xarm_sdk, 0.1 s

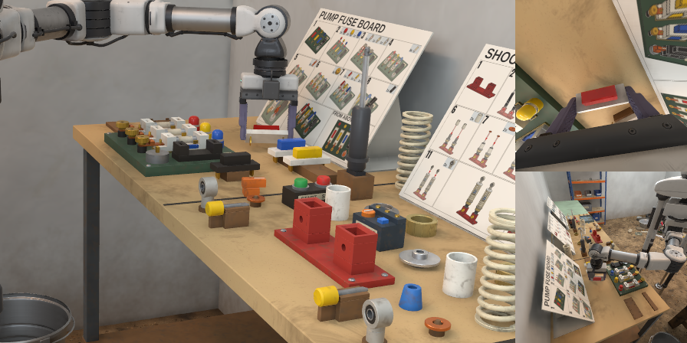R 752 -286 806, -3 -3 -100, 57 -82 0, 83. Base. Camera -728 -1085 1208, 84 46 -28, 50 -87 6
arm.set_servo_cartesian([751.6, -285.8, 805.8, 179.8, 2.5, 34.7])
arm.set_gripper_position(644)
base.move(0.0, 0.0, 0.0)

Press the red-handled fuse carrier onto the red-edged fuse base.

arm.set_servo_cartesian([755.0, -284.3, 807.6, 179.6, -6.4, 32.7])
arm.set_gripper_position(568)
